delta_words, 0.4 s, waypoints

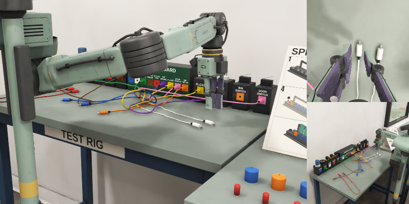R 189 323 1174, 5 100 -5, -73 0 -68, 22. Base. Camera 394, 0 26 96, 100 -1 0

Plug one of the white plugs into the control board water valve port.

R left 16 down 45 away 13 cw 2 B500500500
